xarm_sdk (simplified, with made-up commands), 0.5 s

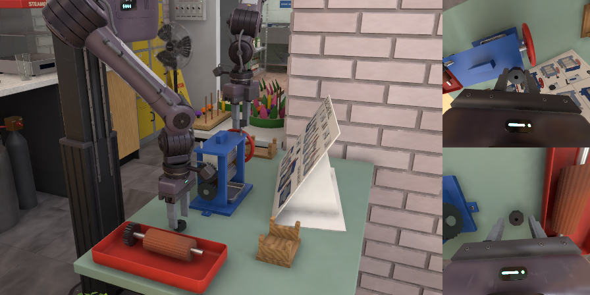R 399 -206 38, 0 0 -100, 10 -100 0, 53. L 434 82 217, 1 0 -100, 29 96 0, 32. Base. Camera 908 -932 552, -44 83 -35, 88 47 0
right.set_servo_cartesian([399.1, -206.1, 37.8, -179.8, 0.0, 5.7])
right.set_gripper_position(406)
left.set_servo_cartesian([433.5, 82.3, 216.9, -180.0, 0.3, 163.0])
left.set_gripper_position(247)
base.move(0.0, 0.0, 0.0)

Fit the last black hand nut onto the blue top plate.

right.set_servo_cartesian([398.6, -206.0, 15.9, -179.7, -0.1, 5.7])
left.set_servo_cartesian([434.4, 82.0, 208.6, -179.9, 0.4, 163.0])
left.set_gripper_position(0)
base.move(-0.1, -0.1, 0.0)
